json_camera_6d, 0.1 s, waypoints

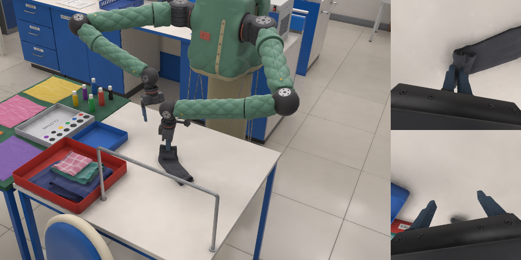R -204 -65 2139, 9 94 32, 90 -21 38, 91. L -126 80 1979, -5 81 58, -8 58 -81, 8. Base. Camera 1242, 4 -83 -56
{"right": {"position": [-0.204, -0.065, 2.139], "rotation": [-0.426, -0.250, 0.869, 0.900, -0.215, 0.380], "gripper": 0.091}, "left": {"position": [-0.126, 0.080, 1.979], "rotation": [0.996, 0.086, -0.038, -0.081, 0.578, -0.812], "gripper": 0.008}, "base": [0.000, 0.000, 0.000]}

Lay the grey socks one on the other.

{"right": {"position": [-0.205, -0.065, 2.139], "rotation": [-0.427, -0.258, 0.867, 0.899, -0.219, 0.378], "gripper": 0.091}, "left": {"position": [-0.126, 0.081, 1.964], "rotation": [0.999, 0.029, 0.040, 0.009, 0.695, -0.719], "gripper": 0.007}, "base": [0.000, 0.000, 0.001]}
